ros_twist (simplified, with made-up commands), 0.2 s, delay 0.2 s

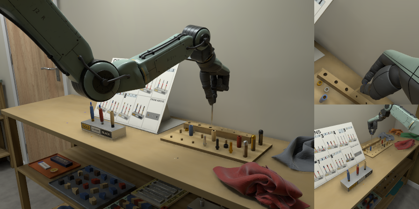R 757 160 148, 6 1 -100, 91 42 6, 0, tips 19 46 149, 22 65 151, 8 52 78, -13 50 69. Camera 134 -702 414, 41 88 -26, 90 -43 -4

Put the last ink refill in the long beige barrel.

twist: {linear: {x: -0.089, y: 0.164, z: -0.007}, angular: {x: -0.01, y: -0.02, z: -0.05}}
gripper: {position: 0.000}
thumb: {thumb_x: 0.000, thumb_y: 0.000, thumb_z: 0.000}
index: {index_x: 0.000, index_y: 0.000, index_z: 0.000}
middle: {middle_x: 0.000, middle_y: 0.000, middle_z: 0.000}
ring: {ring_x: 0.000, ring_y: 0.000, ring_z: 0.000}
